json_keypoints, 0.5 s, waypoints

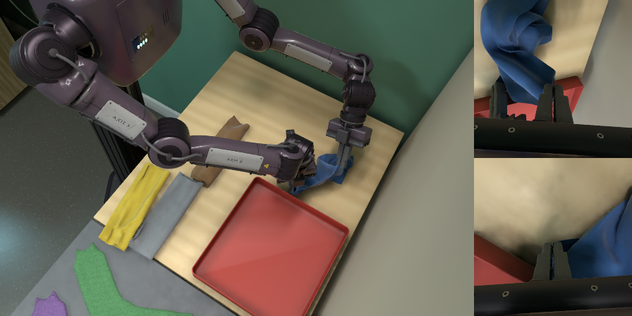R 524 68 820, 6 4 -100, 71 70 7, 2. L 621 157 908, 24 -54 -81, 94 -6 32, 2. Base. Camera 656 -490 1957, -24 42 -88, 84 54 2
{"right": {"points": [517.8, 63.3, 939.3, 516.5, 60.5, 818.8, 532.5, 76.1, 820.4]}, "left": {"points": [592.7, 221.8, 1004.5, 631.8, 156.3, 911.2, 611.1, 157.7, 904.2]}, "base": [0.0, 0.0, 0.000]}

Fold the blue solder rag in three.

{"right": {"points": [515.9, 61.2, 945.3, 516.6, 60.0, 824.9, 530.7, 74.1, 826.5]}, "left": {"points": [592.7, 221.8, 1004.4, 630.9, 156.3, 910.8, 611.8, 157.6, 904.3]}}
